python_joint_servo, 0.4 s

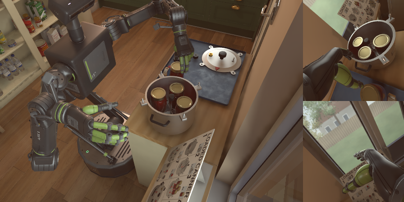R joints 49 55 13 120 59 -79 88, 477 -341 412, 69 68 -25, 72 -66 20, 96, tips 15 -12 123, 21 106 124, 4 106 125, -13 107 122, -28 104 102. L joints 109 54 -85 106 101 -69 9, 471 156 212, 1 0 -100, -68 73 -1, 84, tips 15 3 125, 24 -97 126, 7 -96 126, -10 -40 66, -21 -39 59. Torso joints 297. Base. Camera 738 -608 898, -32 56 -77, 89 45 -4
right.servo_j([0.856, 0.957, 0.220, 2.096, 1.034, -1.379, 1.530])
right.gripper.move(0.096)
right.move_thumb(0.015, -0.012, 0.123)
right.move_index(0.021, 0.106, 0.124)
right.move_middle(0.004, 0.106, 0.125)
right.move_ring(-0.013, 0.107, 0.122)
right.move_little(-0.028, 0.104, 0.102)
left.servo_j([1.894, 0.941, -1.480, 1.857, 1.762, -1.199, 0.150])
left.gripper.move(0.084)
left.move_thumb(0.015, 0.003, 0.125)
left.move_index(0.024, -0.097, 0.126)
left.move_middle(0.007, -0.096, 0.126)
left.move_ring(-0.010, -0.040, 0.066)
left.move_little(-0.021, -0.039, 0.059)
torso.move(0.297)
base.move(0.000, 0.000, 0.000)

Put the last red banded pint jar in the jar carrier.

right.servo_j([0.860, 0.958, 0.216, 2.093, 1.033, -1.379, 1.530])
left.servo_j([1.917, 1.168, -1.526, 2.026, 1.719, -1.198, 0.219])
left.gripper.move(0.085)
left.move_thumb(0.014, 0.003, 0.125)
left.move_middle(0.006, -0.097, 0.125)
left.move_ring(-0.010, -0.040, 0.065)
left.move_little(-0.022, -0.039, 0.060)
